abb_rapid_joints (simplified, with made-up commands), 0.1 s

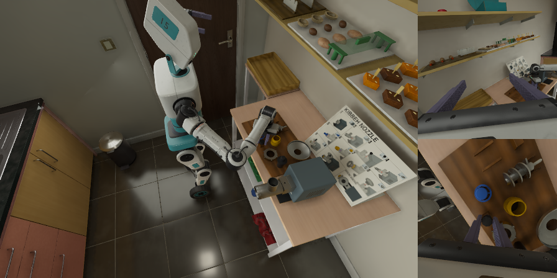R joints 64 57 -65 105 -103 96 -11, 447 -299 55, 0 0 -100, 82 -58 0, 32. L joints 43 73 52 139 -66 92 32, 279 268 523, 87 -47 -17, -48 -87 -6, 128. Torso joints 397. Base. Camera 81 -898 1075, 5 57 -82, 97 -22 -10
T_ROB_R: MoveAbsJ [63.8,57.2,-65.2,104.7,-102.8,95.7,-11.1], v10, fine, tool0;
T_ROB_R: g_MoveTo 32.0;
T_ROB_L: MoveAbsJ [42.8,72.8,52.0,138.6,-66.3,92.1,32.2], v10, fine, tool0;
T_ROB_L: g_MoveTo 128.0;
Set_torso [397.3];
Set_base [0.0,0.0,0.0];

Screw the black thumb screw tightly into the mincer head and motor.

T_ROB_R: g_MoveTo 0.0;
